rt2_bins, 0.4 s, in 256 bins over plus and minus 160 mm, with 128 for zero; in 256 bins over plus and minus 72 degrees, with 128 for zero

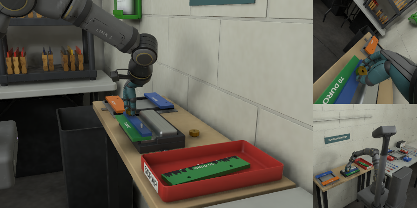R 497 44 62, 0 0 -100, 5 100 0, 19, tips 12 23 104, 21 55 105, 5 54 105. Base. Camera 245 -834 342, 34 90 -27, 94 -35 0

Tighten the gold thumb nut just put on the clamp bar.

0 128 128 127 127 128 48 242 128 128 128 128 128 128 128 128 128 128 128 128
